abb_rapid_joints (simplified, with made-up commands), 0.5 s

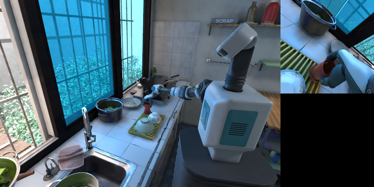R joints 12 62 51 76 -48 -25, 376 -726 108, 0 1 -100, 96 -27 0, 49, tips 15 13 124, 24 78 125, 6 77 125, -10 43 56, -22 42 51. Torso joints 432. Base. Camera 271 578 819, 12 -90 -41, -99 -14 2
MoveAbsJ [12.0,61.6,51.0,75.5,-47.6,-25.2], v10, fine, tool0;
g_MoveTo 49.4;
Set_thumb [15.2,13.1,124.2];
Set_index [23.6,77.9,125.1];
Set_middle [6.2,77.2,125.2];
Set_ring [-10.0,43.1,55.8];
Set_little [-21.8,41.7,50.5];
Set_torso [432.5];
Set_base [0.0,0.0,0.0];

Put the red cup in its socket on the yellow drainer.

MoveAbsJ [11.9,61.6,51.0,75.6,-47.6,-25.2], v10, fine, tool0;
g_MoveTo 73.6;
Set_thumb [15.1,1.3,124.3];
Set_index [23.8,90.5,125.3];
Set_middle [6.2,90.8,125.4];
Set_ring [-10.0,41.6,59.3];
Set_little [-21.8,40.7,53.5];
